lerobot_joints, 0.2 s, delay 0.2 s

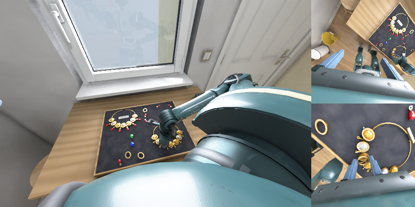R joints 53 70 -94 133 -128 72 33, 264 -257 856, 1 -1 -100, 60 -80 1, 36. L joints 136 37 -104 100 -52 98 -119, 389 150 1276, 0 0 -100, 0 -100 0, 110. Torso joints 471. Base. Head -39 44. Camera 93 -52 1403, 56 -46 -69, -63 -77 0
{"right_j1.pos": 53.3, "right_j2.pos": 70.0, "right_j3.pos": -94.4, "right_j4.pos": 132.9, "right_j5.pos": -127.7, "right_j6.pos": 71.7, "right_j7.pos": 33.1, "right_grip.pos": 32, "left_j1.pos": 135.9, "left_j2.pos": 37.4, "left_j3.pos": -104.1, "left_j4.pos": 100.5, "left_j5.pos": -52.2, "left_j6.pos": 98.3, "left_j7.pos": -118.6, "left_grip.pos": 100, "t1.pos": 471.5, "forward.pos": 0.0, "left.pos": 0.0, "turn_left.pos": 0.0, "pan.pos": -39.4, "tilt.pos": 43.9}

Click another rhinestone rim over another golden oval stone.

{"right_j1.pos": 52.4, "right_j2.pos": 69.3, "right_j3.pos": -94.8, "right_j4.pos": 131.3, "right_j5.pos": -128.7, "right_j6.pos": 70.6, "right_j7.pos": 32.9, "right_grip.pos": 27, "left_j1.pos": 135.9, "left_j2.pos": 37.4, "left_j3.pos": -104.0, "left_j4.pos": 100.5, "left_j5.pos": -52.2, "left_j6.pos": 98.3, "left_j7.pos": -118.6, "left_grip.pos": 100, "t1.pos": 471.5, "forward.pos": 0.2, "left.pos": 0.0, "turn_left.pos": 0.0, "pan.pos": -39.3, "tilt.pos": 43.9}
